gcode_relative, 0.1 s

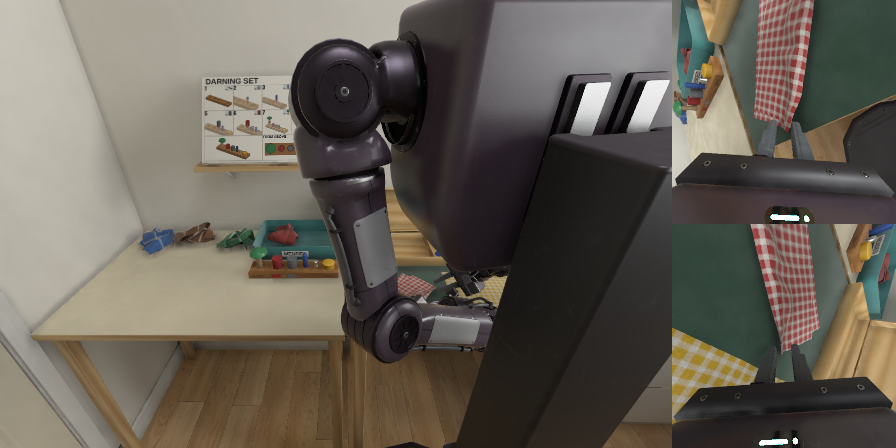R 406 -172 834, 53 43 -73, 63 38 68, 20. L 281 9 833, 62 30 -72, -55 -49 -68, 20. Base. Camera -291 289 1482, 86 -16 -48, -19 -98 -2

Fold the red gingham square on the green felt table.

T1 G91 G1 X-2.8 Y-1.6 Z9.8
T2 G91 G1 X-2.6 Y-1.6 Z9.2
